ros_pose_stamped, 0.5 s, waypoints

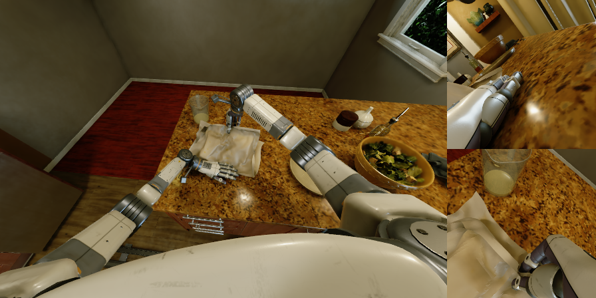R 645 -121 1048, -34 18 -92, 93 -10 -36, 0, tips 14 42 126, 19 54 127, 3 48 126, -13 47 122, -28 49 109. L 467 -45 866, -15 -38 -91, 29 87 -41, 30, tips 56 -104 74, 27 -144 96, 5 -154 101, -19 -147 95, -40 -123 85. Base. Head -9 53. Camera 122 -11 1597, 59 -10 -80, -16 -99 0
right_pose: {position: {x: 0.6445, y: -0.1210, z: 1.0480}, orientation: {x: -0.737, y: -0.646, z: 0.070, w: 0.183}}
right_gripper: {position: 0.0000}
right_thumb: {thumb_x: 0.0142, thumb_y: 0.0423, thumb_z: 0.1256}
right_index: {index_x: 0.0194, index_y: 0.0543, index_z: 0.1267}
right_middle: {middle_x: 0.0029, middle_y: 0.0484, middle_z: 0.1257}
right_ring: {ring_x: -0.0127, ring_y: 0.0470, ring_z: 0.1220}
right_little: {little_x: -0.0278, little_y: 0.0489, little_z: 0.1092}
left_pose: {position: {x: 0.4670, y: -0.0455, z: 0.8659}, orientation: {x: -0.159, y: -0.965, z: 0.204, w: 0.044}}
left_gripper: {position: 0.0300}
left_thumb: {thumb_x: 0.0557, thumb_y: -0.1041, thumb_z: 0.0741}
left_index: {index_x: 0.0266, index_y: -0.1441, index_z: 0.0962}
left_middle: {middle_x: 0.0045, middle_y: -0.1541, middle_z: 0.1006}
left_ring: {ring_x: -0.0188, ring_y: -0.1466, ring_z: 0.0950}
left_little: {little_x: -0.0397, little_y: -0.1232, little_z: 0.0846}
base: {forward: 0.0000, left: 0.0000, turn_left: 0.000}
head: {pan: -0.159, tilt: 0.926}

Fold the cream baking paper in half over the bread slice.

right_pose: {position: {x: 0.6456, y: -0.1213, z: 1.0480}, orientation: {x: -0.737, y: -0.646, z: 0.070, w: 0.184}}
right_thumb: {thumb_x: 0.0168, thumb_y: 0.0637, thumb_z: 0.1176}
right_index: {index_x: 0.0194, index_y: 0.0377, index_z: 0.1202}
right_middle: {middle_x: 0.0041, middle_y: 0.0424, middle_z: 0.1225}
right_little: {little_x: -0.0280, little_y: 0.0489, little_z: 0.1089}
left_pose: {position: {x: 0.4698, y: -0.0311, z: 0.8970}, orientation: {x: -0.161, y: -0.967, z: 0.194, w: 0.041}}
left_gripper: {position: 0.0292}
left_thumb: {thumb_x: 0.0558, thumb_y: -0.1037, thumb_z: 0.0740}
left_index: {index_x: 0.0266, index_y: -0.1437, index_z: 0.0968}
left_middle: {middle_x: 0.0039, middle_y: -0.1527, middle_z: 0.1025}
left_ring: {ring_x: -0.0168, ring_y: -0.1432, ring_z: 0.0996}
left_little: {little_x: -0.0392, little_y: -0.1215, little_z: 0.0863}
head: {pan: -0.161, tilt: 0.926}
